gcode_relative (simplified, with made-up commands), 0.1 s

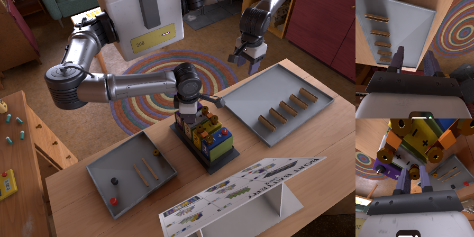R 503 -67 151, 0 0 -100, 82 -58 0, 24. L 457 206 208, 0 0 -100, -100 -9 0, 47. Base. Camera 954 -295 799, -57 23 -79, 48 87 -10

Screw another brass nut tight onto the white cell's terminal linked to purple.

T1 G91 G1 X0.0 Y0.0 Z0.0 A0.0 B0.0 C-6.0 S0.0
